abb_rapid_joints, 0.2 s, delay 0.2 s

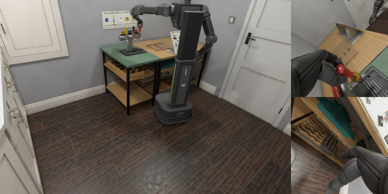R joints -39 13 -1 82 -1 -11 1, 164 -299 660, -7 -19 -98, 99 13 -10, 81, tips 13 -10 103, 18 89 104, 3 90 105, -11 90 102, -24 88 86. L joints 85 53 -95 60 128 -70 -80, 576 344 1079, 0 2 -100, -24 97 2, 21, tips 12 -21 104, 21 -55 106, 5 -53 105, -8 -33 50, -18 -33 45. Torso joints 868. Base. Camera -1683 953 1515, 80 -26 -55, -28 -96 5
T_ROB_R: MoveAbsJ [-39.0,13.0,-0.5,81.8,-0.9,-10.6,0.7], vmax, fine, tool0;
T_ROB_R: g_MoveTo 80.6;
T_ROB_R: Set_thumb [12.7,-10.4,103.3];
T_ROB_R: Set_index [17.7,89.0,104.2];
T_ROB_R: Set_middle [3.4,89.7,105.3];
T_ROB_R: Set_ring [-10.5,90.0,102.2];
T_ROB_R: Set_little [-23.6,87.9,85.7];
T_ROB_L: MoveAbsJ [85.0,53.5,-95.4,59.7,128.1,-70.3,-79.6], vmax, fine, tool0;
T_ROB_L: g_MoveTo 20.8;
T_ROB_L: Set_thumb [12.4,-20.9,104.5];
T_ROB_L: Set_index [20.7,-55.3,106.1];
T_ROB_L: Set_middle [4.8,-53.3,104.5];
T_ROB_L: Set_ring [-7.8,-33.2,50.2];
T_ROB_L: Set_little [-17.6,-33.1,45.1];
Set_torso [867.7];
Set_base [0.0,0.0,0.0];

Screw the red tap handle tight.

T_ROB_R: MoveAbsJ [-39.3,13.0,-0.5,82.2,-0.9,-10.7,0.7], vmax, fine, tool0;
T_ROB_R: Set_thumb [12.5,-10.3,103.3];
T_ROB_R: Set_index [17.8,89.0,104.3];
T_ROB_R: Set_middle [3.3,89.6,105.3];
T_ROB_R: Set_ring [-10.6,89.9,102.2];
T_ROB_R: Set_little [-23.7,87.8,85.8];
T_ROB_L: MoveAbsJ [85.8,49.1,-97.2,52.2,131.7,-78.3,-91.2], vmax, fine, tool0;
T_ROB_L: g_MoveTo 6.3;
T_ROB_L: Set_thumb [15.4,-41.0,98.4];
T_ROB_L: Set_index [18.3,-40.3,101.8];
T_ROB_L: Set_middle [4.7,-46.2,101.5];
T_ROB_L: Set_ring [-7.8,-34.2,47.6];
T_ROB_L: Set_little [-17.7,-34.0,43.5];
Set_torso [866.6];
